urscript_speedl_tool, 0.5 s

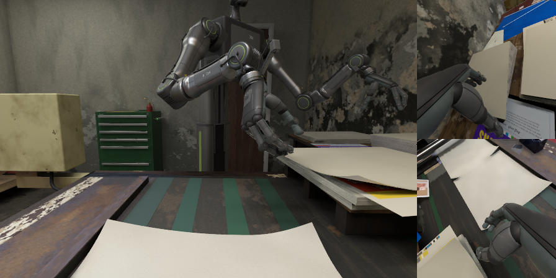R 193 81 504, 73 67 -13, -61 55 -57, 51, tips 18 21 148, 28 90 149, 7 90 149, -12 48 79, -26 47 71. L 805 11 1018, 0 100 0, -68 0 73, 114, tips 18 13 147, 25 -124 148, 5 -124 149, -15 -125 145, -33 -123 122. Camera 306, 0 16 99, 100 0 0

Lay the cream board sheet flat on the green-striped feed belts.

speedl(in_tool([0.056, -0.011, 0.093, -0.01, 0.36, 0.64]), a=5) # right
rq_move(142) # right
set_thumb([0.000, 0.000, 0.000]) # right
set_index([0.000, 0.000, 0.000]) # right
set_middle([0.000, 0.000, 0.000]) # right
set_ring([0.000, 0.000, 0.000]) # right
set_little([0.000, 0.000, 0.000]) # right
speedl(in_tool([0.000, 0.000, 0.000, 0.00, 0.00, 0.00]), a=5) # left
rq_move(0) # left
set_thumb([0.000, 0.000, 0.000]) # left
set_index([0.000, 0.000, 0.000]) # left
set_middle([0.000, 0.000, 0.000]) # left
set_ring([0.000, 0.000, 0.000]) # left
set_little([0.000, 0.000, 0.000]) # left
